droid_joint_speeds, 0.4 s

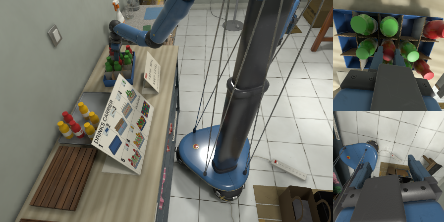R joints 49 4 110 0 -114 -49, 321 -495 974, 0 0 -100, 0 -100 0, 94. L joints 35 30 62 -7 -83 35, 529 563 919, 7 19 -98, 94 -34 0, 29. Torso joints 798. Base. Camera -736 491 1761, 64 -11 -76, -25 -96 -7

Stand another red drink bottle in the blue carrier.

[0.00, 0.00, 0.00, 0.00, 0.00, 0.00, 0.00, 0.00, 0.00, 0.00, 0.00, 0.00, 0.00, 0.54, 0.000, 0.000, 0.000, 0.000]
